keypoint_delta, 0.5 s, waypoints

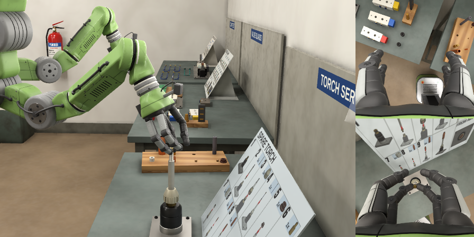R -1 335 978, 45 86 -22, -44 0 -90, 23, tips 18 -19 147, 18 19 146, -18 10 147, -18 -9 147. L -189 268 1747, 44 89 14, 30 0 -95, 126, tips 18 74 147, 18 -74 147, -18 -74 147, -18 74 147. Base. Camera 1363, 0 26 97, 100 -1 0

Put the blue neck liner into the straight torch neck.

R500501500502500505498500497t500500500i500499501m500508499r500492499 L500500500500500500500500500i500500500r500500500 B500500500
